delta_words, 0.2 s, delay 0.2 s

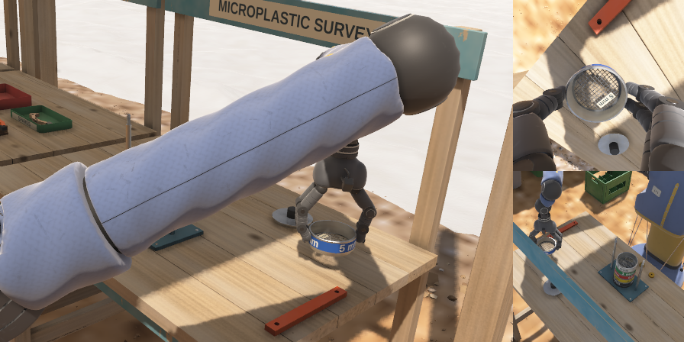R 213 569 1157, 0 100 0, -100 0 0, 96, tips 0 -64 176, 15 54 178, -15 55 178. Base. Camera 652, 3 36 93, 100 -9 0

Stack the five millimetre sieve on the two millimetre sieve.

R left 70 up 65 away 22 tipaway 0 close 15t500512500i500489499m500489499 B500500500
